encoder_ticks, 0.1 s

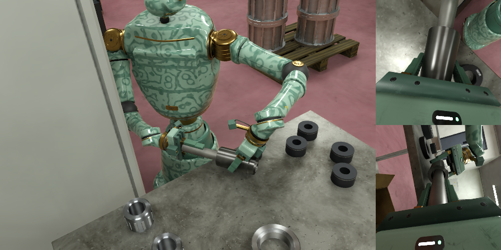R joints 40 -9 -44 79 92 -41 39, 492 235 39, 19 98 0, 0 0 100, 32. L joints 84 67 -73 86 140 -98 124, 517 362 34, 4 -47 -88, -97 19 -14, 67. Torso joints 283. Camera 1300 509 838, -73 -28 -62, -28 95 -10
2499,1946,1549,2943,3094,1578,2489,32,3006,2811,1220,3026,3640,928,3457,67,283

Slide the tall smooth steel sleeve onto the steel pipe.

2490,1944,1555,2947,3113,1581,2463,0,3008,2808,1219,3093,3620,959,3510,57,284
